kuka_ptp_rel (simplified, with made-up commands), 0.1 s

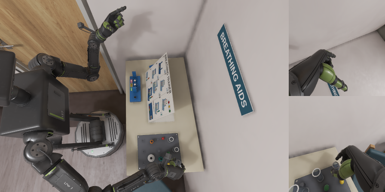R joints 52 53 -56 73 39 -45 87, 653 -409 909, 40 35 -85, 66 -75 0, 20, tips 15 23 124, 16 71 125, 6 43 74, -9 40 66, -21 39 60. L joints 29 10 15 129 31 -33 88, 486 265 1367, 52 -64 57, -63 -74 -25, 72, tips 15 12 123, 15 -106 124, 6 -43 75, -10 -40 66, -21 -39 60. Torso joints 459. Base. Camera 497 -324 1862, 5 36 -93, 98 -21 -3

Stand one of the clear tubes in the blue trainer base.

R: PTP_REL {A1 -0.34, A2 -0.33, A3 0.00, A4 -0.57, A5 -0.30, A6 0.56, A7 0.06}
R: GRIP(13.7)
L: GRIP(71.6)
